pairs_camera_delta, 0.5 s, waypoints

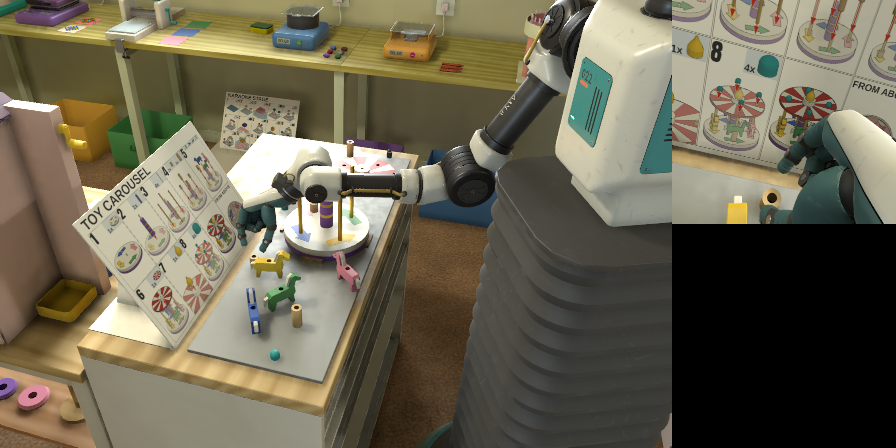R -179 41 1291, -17 95 26, -89 -26 37, 19, tips 15 23 125, 15 70 126, 6 43 74, -10 40 66, -22 39 59. Base. Camera 1652, 0 -81 -58

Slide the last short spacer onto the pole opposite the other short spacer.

position x=-1 y=+31 z=+23 rotation rx=+0.0 ry=+0.0 rz=+0.1 thumb thumb_x=+0 thumb_y=+0 thumb_z=+0 index index_x=+0 index_y=+0 index_z=+0 middle middle_x=+0 middle_y=+0 middle_z=-1 ring ring_x=+0 ring_y=+0 ring_z=+0 little little_x=+0 little_y=+0 little_z=+0 | base forward=+0 left=+0 turn_left=+0.0
